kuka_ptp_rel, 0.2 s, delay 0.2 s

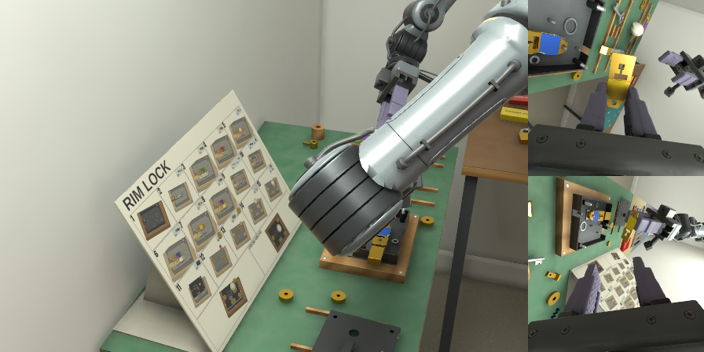R joints 48 79 -99 113 -16 37 94, 292 -210 180, 1 92 -39, -42 36 84, 45. L joints 53 44 -114 120 -1 -9 -39, 243 -42 147, 2 -86 -51, 20 -49 85, 26. Torso joints 594. Base. Camera 124 1078 826, 27 -81 -52, -95 -31 -2

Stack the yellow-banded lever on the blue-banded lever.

R: PTP_REL {A1 3.92, A2 0.61, A3 1.60, A4 -0.79, A5 -9.98, A6 -7.14, A7 1.51}
L: PTP_REL {A1 2.09, A2 -6.78, A3 3.66, A4 -1.71, A5 -16.71, A6 -7.35, A7 27.46}
L: GRIP(0.2)
SET_torso({t1 1.1})
